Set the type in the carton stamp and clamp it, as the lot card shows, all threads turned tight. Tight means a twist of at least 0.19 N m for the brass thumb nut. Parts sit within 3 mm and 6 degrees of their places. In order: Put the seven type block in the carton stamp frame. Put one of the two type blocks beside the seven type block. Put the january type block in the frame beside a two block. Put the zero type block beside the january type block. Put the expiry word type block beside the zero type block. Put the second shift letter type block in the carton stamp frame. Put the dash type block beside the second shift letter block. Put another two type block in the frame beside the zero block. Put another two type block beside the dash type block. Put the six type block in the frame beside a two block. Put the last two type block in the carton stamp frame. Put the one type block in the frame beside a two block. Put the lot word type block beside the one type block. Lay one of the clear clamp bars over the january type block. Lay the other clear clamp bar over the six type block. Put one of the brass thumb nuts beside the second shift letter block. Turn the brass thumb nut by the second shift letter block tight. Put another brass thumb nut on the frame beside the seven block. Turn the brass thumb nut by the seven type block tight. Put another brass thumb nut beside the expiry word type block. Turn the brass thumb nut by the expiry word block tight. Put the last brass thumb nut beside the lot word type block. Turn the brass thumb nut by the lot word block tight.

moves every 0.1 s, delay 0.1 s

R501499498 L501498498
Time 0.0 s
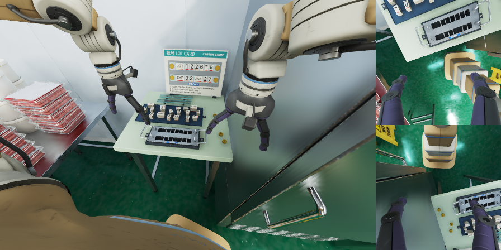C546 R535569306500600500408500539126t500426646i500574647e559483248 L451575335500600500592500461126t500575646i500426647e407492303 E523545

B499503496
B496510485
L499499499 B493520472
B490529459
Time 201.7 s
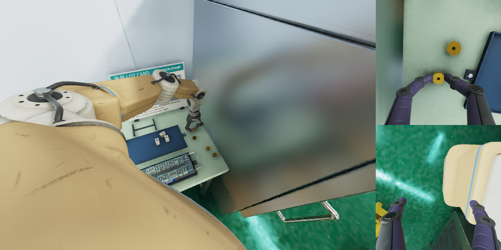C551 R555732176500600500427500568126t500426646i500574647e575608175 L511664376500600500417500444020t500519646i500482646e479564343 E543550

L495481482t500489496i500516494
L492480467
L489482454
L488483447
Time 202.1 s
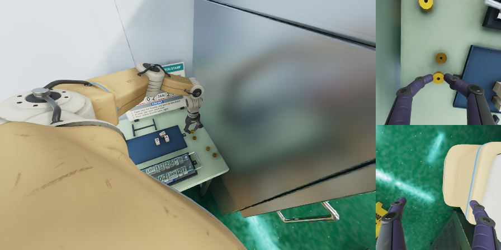C551 R555732176500600500427500568126t500426646i500574647e575608175 L509658366500600501417500444020t500519646i500482646e469559348 E543550

L488484447e478496504
L488484446e486495503
L489484446e493496502
L489485448e502495501
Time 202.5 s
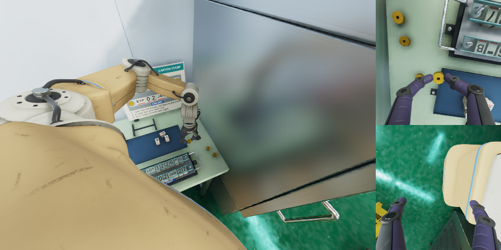C551 R556731176500600500427500568126t500426646i500574647e576608175 L504650344501600501417501444020t500519646i500482646e457557351 E543550

L489487451e508491502
L491495463e513492501
L494502475e511500499
L497503488e505502499
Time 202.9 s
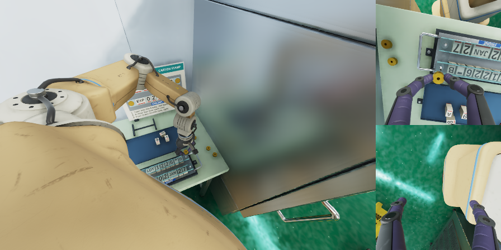C551 R556731176500600500427500568126t500426646i500574647e576608175 L500647326500600501417501444020t500519646i500482646e460554352 E543550

hold
L499500499
hold
hold
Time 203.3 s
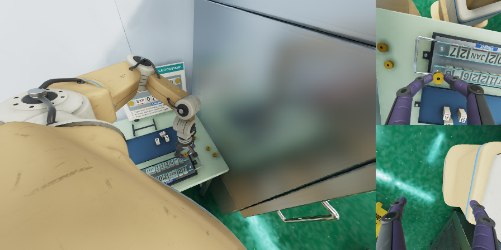C551 R556732176500600500427500568126t500426646i500574647e575608175 L500648324500600500417500444020t500519646i500482646e461555351 E543550

hold
hold
hold
L500499500
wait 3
L500499499
L502500499
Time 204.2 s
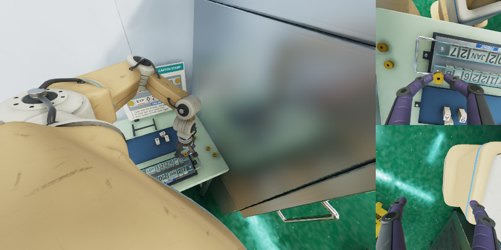C551 R556732176500600500427500568126t500426646i500574647e575608175 L500648324500600500417500444020t500519646i500482646e461555351 E543550

hold
hold
hold
L499499500
hold
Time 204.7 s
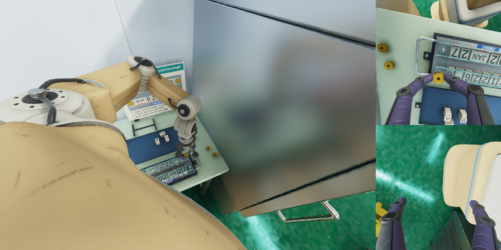C551 R556732176500600500427500568126t500426646i500574647e575608175 L500649324500600500417500444020t500519646i500482646e462555351 E543550

hold
L500499499
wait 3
L499499498
L499500498
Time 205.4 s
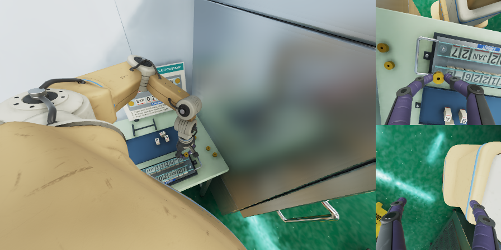C551 R556732176500600500427500568126t500426646i500574647e575608175 L500649324500600500417500444020t500519646i500482646e462555351 E543550

L499501499
L500501499
L500502499
L500502499
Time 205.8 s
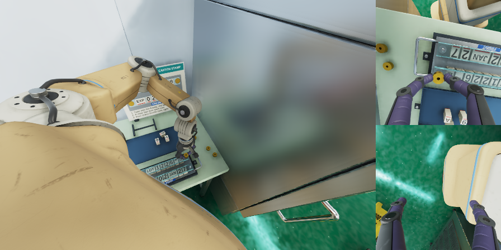C551 R556732176500600500427500568126t500426646i500574647e575608175 L500650324500600500417500444020t500519646i500482646e462556351 E543550

L499503499
L499503499
hold
hold
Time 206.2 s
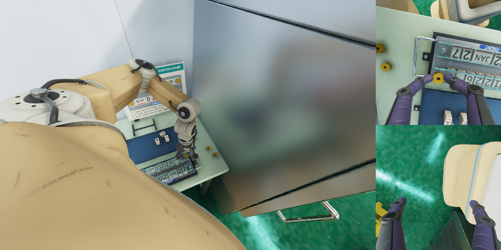C551 R556732176500600500427500568126t500426646i500574647e575608175 L500652324500600500417500444020t500519646i500482646e462557350 E543550

L500499499
hold
L500499499500503500500
L500499499500523500500
L500499499500546500500
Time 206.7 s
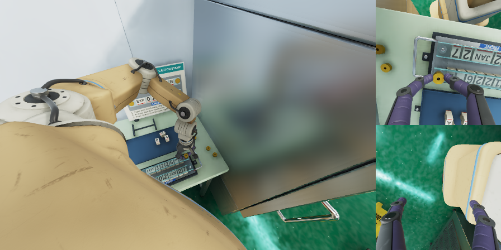C551 R556732176500600500427500568126t500426646i500574647e575608175 L500652324500600500414500449020t500519646i500483646e462557350 E543550

L500499499500556500500
L500499499500557500500e505493501
L500499499500558500500
L500499498500558500500
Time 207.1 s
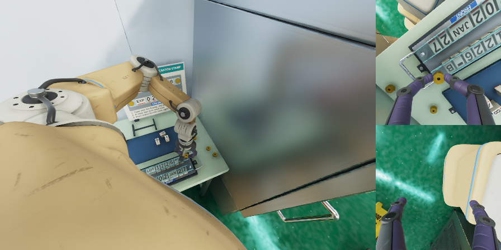C551 R556732176500600500427500568126t500426646i500574647e575608175 L500652324500600500404500529020t500519646i500483646e463556351 E543550

L500499498500556500500e505494501
L500499499500557500500i500514495
L500499499500557500500
L500499498500557500500e505494500
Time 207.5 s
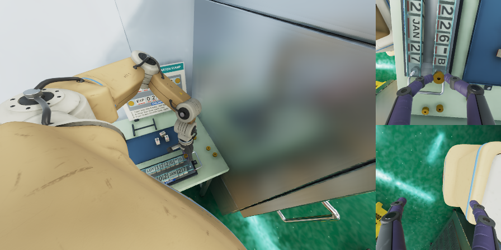C551 R556731176500600500427500568126t500426646i500574647e576608175 L500652324500600500461500592020t500519646i500483646e465553351 E543550

L500499498500556500500
L500499498500558500500
L500499499500556500500e506492500
L500499499500558500500
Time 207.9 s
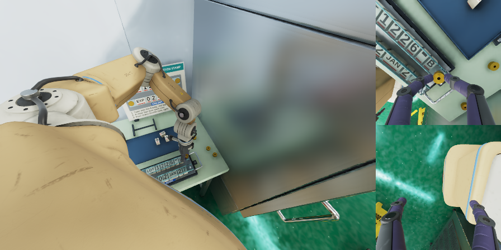C551 R556732176500600500427500568126t500426646i500574647e576608175 L500652324500600500543500590020t500519646i500483646e467551351 E543550

L500499498500558500500
L500499498500556500500e500501500
L500499499500557500500
L500499499500557500500
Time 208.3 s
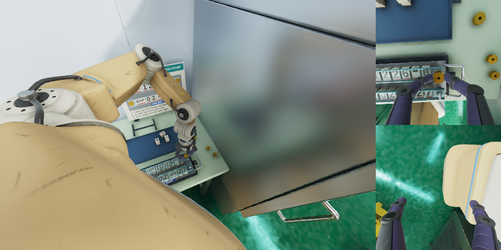C551 R556732176500600500427500568126t500426646i500574647e576608175 L500652324500600500599500514020t500519646i500483646e468548351 E543550

L500499498500557500500e499502500
L499499498500557500500
L499499499500557500500
L499499499500557500500e499501500
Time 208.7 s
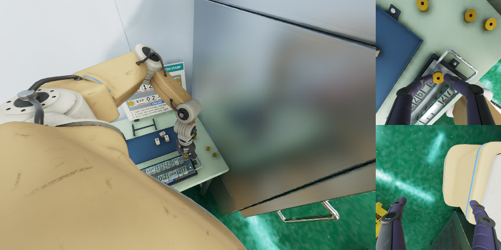C551 R556732176500600500427500568126t500426646i500574647e576608175 L500652324500600500582500442020t500518645i500482646e468548351 E543550

L499499499500557500500
L499499499500558500500t500492497i500512496
L500499499500557500500t500497499i500504499
L500499499500549500500t500501500i500499500
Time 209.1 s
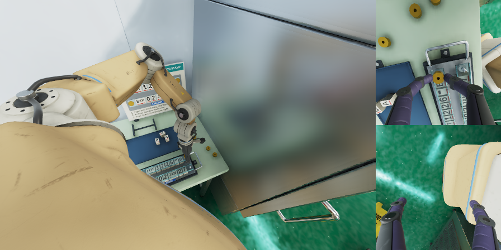C551 R555732176500600500427500568126t500426646i500574647e575608175 L500652324500600500509500400020t500518645i500482647e469548351 E543550

L499499499500509500500t500503500i500497500
L499499499500465500500t500504500i500497500
L499499499500445500500
L500499499500441500500t500501500i500499500
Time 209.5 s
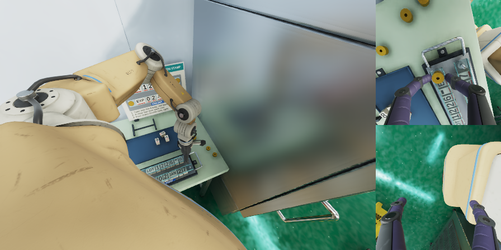C551 R555732176500600500427500568126t500426646i500574647e576608175 L500652324500600500526500404028t500522646i500478647e468548351 E543550

L499499500500441500500i500499500
L499499500500442500500t500501500i500499500
L500499499501442500500e498505500
L500498499501440500500
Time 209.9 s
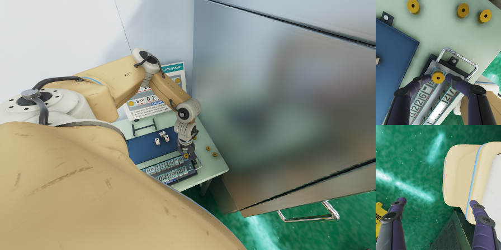C551 R556732176500600500427500568126t500426646i500574647e576608175 L500652324500600500587500450029t500523646i500478647e466551351 E543550

L500498499500442500500
L499499499500442499500
L499499499500442500500e498504499
L499499499500441500500
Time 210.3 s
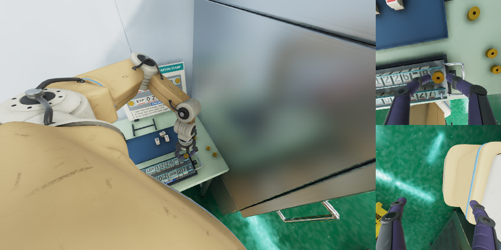C551 R556732176500600500427500568126t500426646i500574647e576608175 L500652324500600500589500546030t500524646i500477647e464554351 E543550

L500499499500441500500
L499499499500441500500
L500499499501441500500
L500499499501442500500e500503500
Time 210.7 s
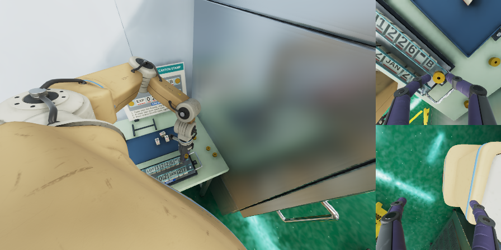C551 R555732176500600500427500568126t500426646i500574647e575608175 L500652324500600500531500595030t500524646i500477647e462556351 E543550

L500499499500441500500
L499499499500441500500
L499499499500441500500
L499499499500441499500
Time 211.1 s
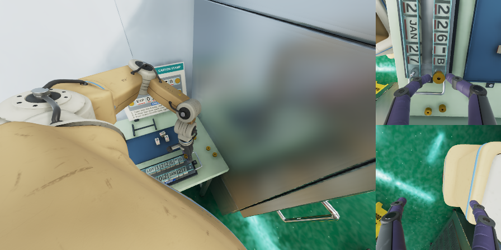C551 R556732176500600500427500568126t500426646i500574647e576608175 L500652324500600500437499578030t500524646i500477647e461559350 E543550

L499499499500441499500e499500500
L500498499500440500500e503495501
L500498500500441500500
L500499500500442500500t500496501i500506500
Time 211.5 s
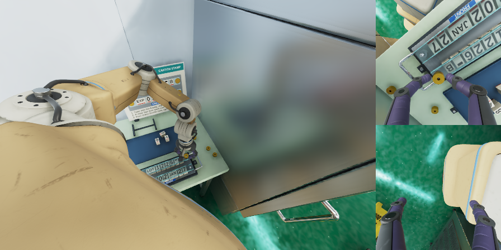C551 R556732176500600500427500568126t500426646i500574647e575608175 L500652324500600500400500510030t500524646i500477647e461559350 E543550

L499499499500442499500e499503499
L499499499500445499500t500495500
L499499499500465500500t500498499i500504499
L499499499500488500500t500494497i500510496
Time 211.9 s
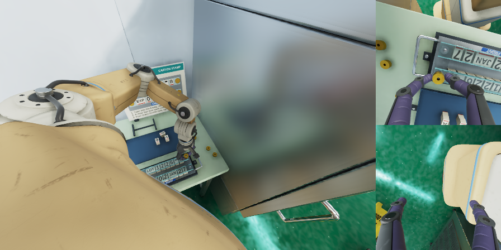C551 R556732176500600500427500568126t500426646i500574647e576608175 L500652324500600500424500435023t500520646i500481647e460561350 E543550

Lt500492497i500516494
Lt500495498i500510496
L499498499500505500500t500497499i500507497
L499498499500525500500
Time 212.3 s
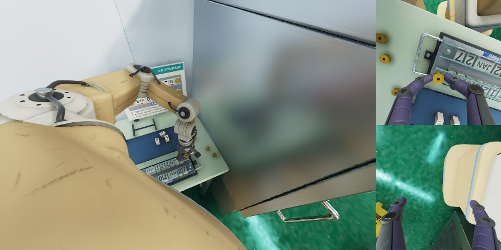C551 R556732176500600500427500568126t500426646i500574647e576608175 L500652324500600500427500432021t500519645i500482647e460561349 E543550

L499498499500546500500
L499498499500557500500i500509497
L499498500501559500500t500495499i500510497e504492502
L499499500501560500500t500494498i500512496
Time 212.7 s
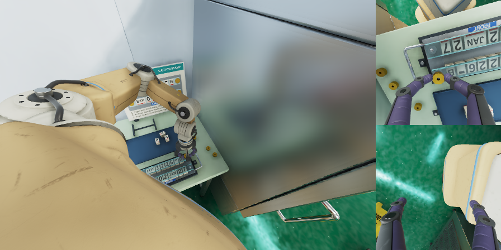C551 R556732176500600500427500568126t500426646i500574647e576608175 L500652324500600500400500504021t500519646i500482646e461559350 E543550

L500498500500559501500t500493497i500513495
L500498499500559501500t500491497i500515495
L500499499500558500500t500490497i500516494
L500498500500559500500e505493501
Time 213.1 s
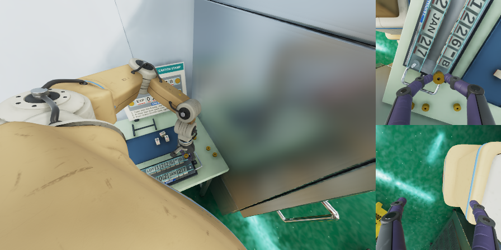C551 R556732176500600500427500568126t500426646i500574647e575608175 L500652324500600500432500573020t500519646i500483646e462558350 E543550

L500498500500559500500
L500498499500558500500t500490496
L500498499500559500500e505492501
L500498499500559500500
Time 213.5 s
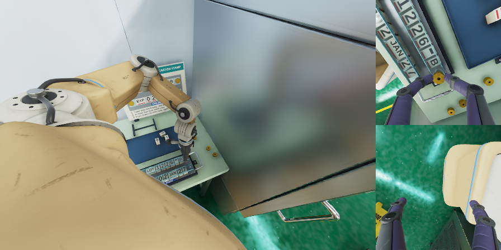C551 R556732176500600500427500568126t500426646i500574647e576608175 L500652324500600500526500597020t500519646i500483646e464554351 E543550

L500499499500558500500
L500498498500558500500
L500498498500558500500e506491501
L500499498500558500500
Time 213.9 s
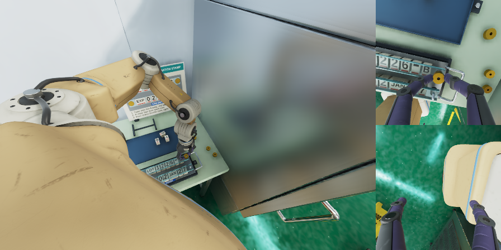C551 R556732176500600500427500568126t500426646i500574647e575608175 L500652324500600500586500551020t500519646i500483646e465553351 E543550

L500498498500558500500
L500498498500559500500
L500498498500559500500
L500498498500559500500
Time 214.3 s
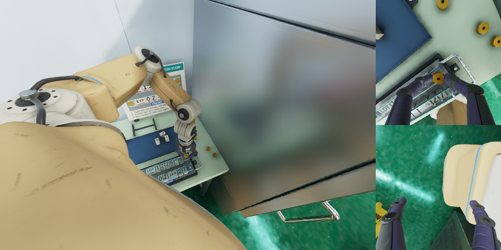C551 R556732176500600500427500568126t500426646i500574647e575608175 L500652324500600501589500455020t500519645i500482646e468549351 E543550

L500498498500558500500e501498500
L499498498500559500500
L499499498500559500500t500493498i500512496
L499499498500559501500t500498500i500504499
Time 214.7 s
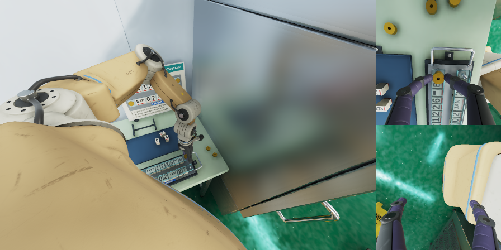C551 R555732176500600500427500568126t500426646i500574647e575608175 L500653324500600501522501402020t500519645i500482646e469548351 E543550

L499498498500550501500t500501500i500499500
L499498498500508500500t500503500i500497500
L499499499500465500500t500504500
L499499500500445500500t500502500
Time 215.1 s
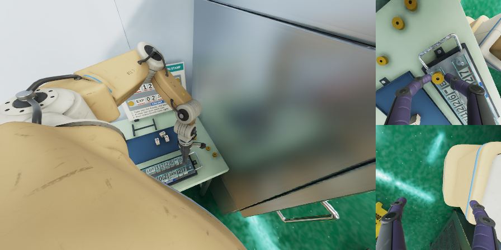C551 R555732176500600500427500568126t500426646i500574647e575608175 L500652324500600501506501400026t500521646i500479647e469548351 E543550

L499499500500441499500e494505501
L499499499500442499500
L500499499500441500500i500498500
L500499499500441500500t500501500
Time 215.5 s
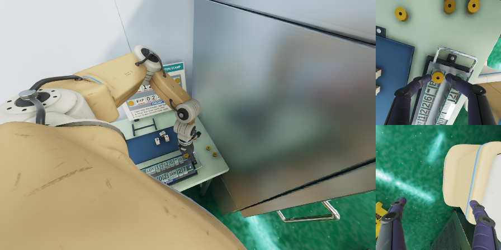C551 R556731176500600500427500568126t500426646i500574647e576608175 L500652324500600500582500442027t500522646i500478647e467550351 E543550

L499499499500442500500
L499498500500442500500
L499499500500440500500e498504499
L500499499500442500500
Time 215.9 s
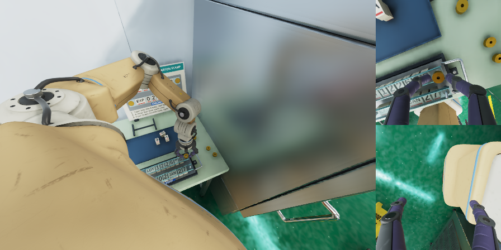C551 R556731176500600500427500568126t500426646i500574647e576608175 L500652324500600500599500516030t500523646i500477647e465553351 E543550

L500499498500442500500
L499499499500441500500
L499499499501441500500
L500499500501441500500e500504499
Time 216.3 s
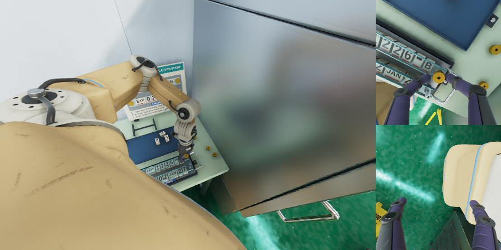C551 R555732176500600500427500568126t500426646i500574647e576608175 L500652324500600500540500592030t500523646i500477647e463556351 E543550

L500499499500441500500
L499498499500441500500
L499499499500442500500
L499499499500441500500
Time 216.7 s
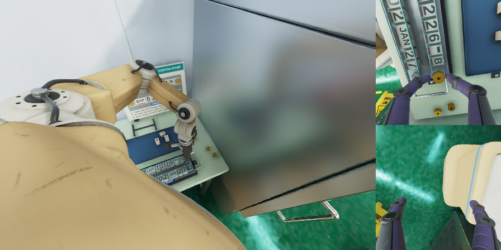C551 R556732176500600500427500568126t500426646i500574647e575608175 L500652324500600500464500593030t500523646i500477647e462558350 E543550

L500499499500441499500e498503499
L500499500500441499500
L500498500500441500500e500500500
L499499499500441500500e502497501
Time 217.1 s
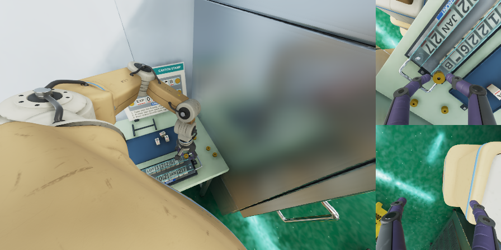C551 R556732176500600500427500568126t500426646i500574647e575608175 L500652324500600500405500531030t500523646i500477647e460560350 E543550

L499499499500440500500t500496500i500506500
L499498499500441500500
L499498499500446500500t500496500
L499499499500465500500t500499500i500503499
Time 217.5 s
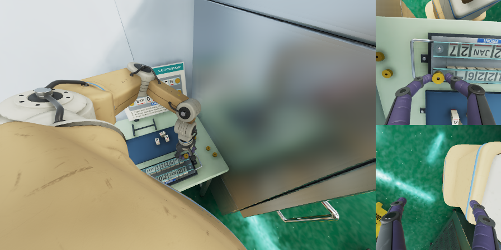C551 R555732176500600500427500568126t500426646i500574647e575608175 L500652324500600500416500446023t500520646i500480647e460560350 E543550

Lt500496499i500509497
Lt500492497i500515494
Lt500490496i500516493
L499499499500504500500t500489496i500517494
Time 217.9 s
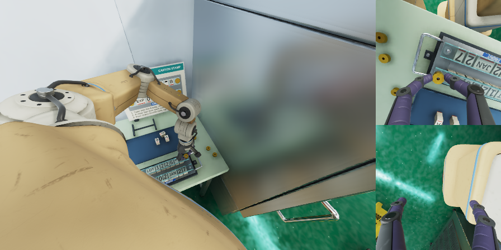C551 R555732176500600500427500568126t500426646i500574647e575608175 L500652324500600500428500431021t500519646i500482646e460561349 E543550

L499499499500524500500e503495501
L499499499500546500500
L499498499500557500500
L500498499500559500500
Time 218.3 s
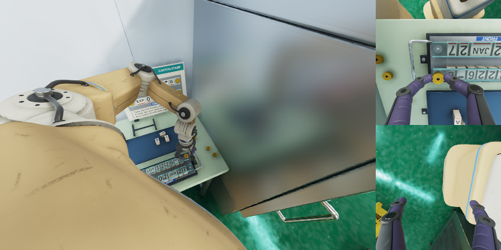C551 R556732176500600500427500568126t500426646i500574647e575608175 L500653324500600500404500471020t500518645i500482646e461560350 E543550

L500499500500558500500e504493502
L500499500500560500500
L500499499500559500500
L500499499500559500500
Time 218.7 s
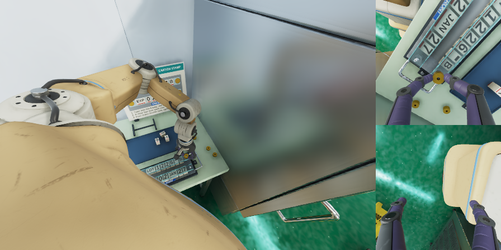C551 R556732176500600500427500568126t500426646i500574647e576608175 L500652324500600500423500564020t500519645i500482646e462557350 E543550

L500499499500560500500e505493501
L500499499500559500500
L500498499500559500500
L500498499500558500500
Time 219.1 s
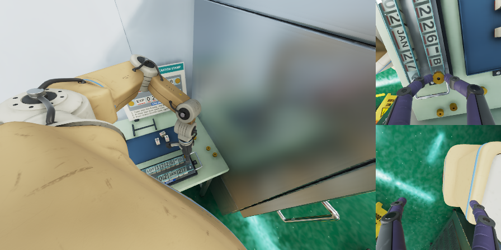C551 R556732176500600500427500568126t500426646i500574647e576608175 L500652324500600500491500600020t500519646i500483646e463555351 E543550

L500499499500558500500e506494500
L500499498500559500500
L500498498500559500500
L500499499500558500500e506491501
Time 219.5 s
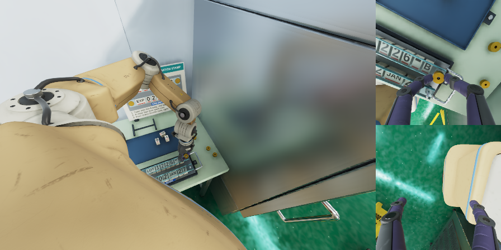C551 R556732176500600500427500568126t500426646i500574647e576608175 L500652324500600500572500570020t500519646i500483646e465553351 E543550

L499499499500558500500
L500498499500559500500
L500499499500558500500
L500499499500559500500
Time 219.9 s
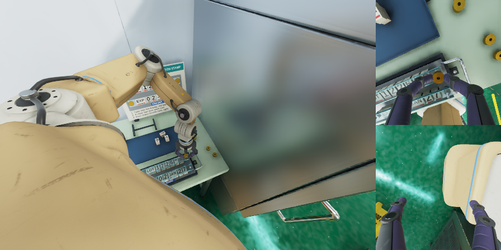C551 R556732176500600500427500568126t500426646i500574647e575608175 L500653324500600500598501479020t500518645i500482647e468549351 E543550

L500498498500560500500e501499500
L499499498500558500500
L499499499500558500500
L500498499500559500500t500493498i500512496e500500500
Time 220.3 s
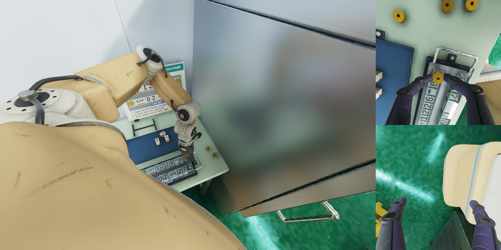C551 R556732176500600500427500568126t500426646i500574647e575608175 L500653324500600501554501416020t500518645i500482647e469549351 E543550

L500499499500559500500t500497499i500504499
L499499499499550500500t500501500i500499500
L499499499500509500500t500503500i500497500
L500499499500465500500t500504500i500496500
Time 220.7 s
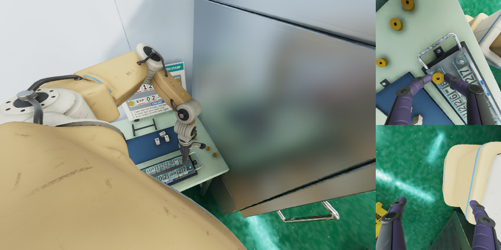C551 R556732176500600500427500568126t500426646i500574647e575608175 L500652324500600501489500401023t500520646i500480647e469548351 E543550

L500499499500446500500
L499499499500441500500t500501500
L499499499500441499500t500501500
L499499500501440499500
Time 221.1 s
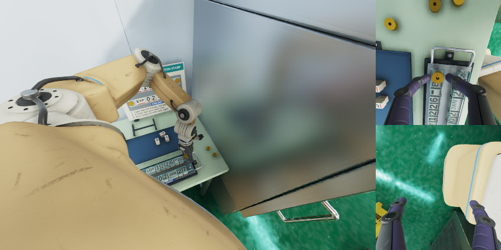C551 R556732176500600500427500568126t500426646i500574647e575608175 L500653324500600500567500426029t500522646i500477647e466552351 E543550

L499499500500441500500
L500498499500441500500e498503500
L499499499500441500500
L500499499500442500500
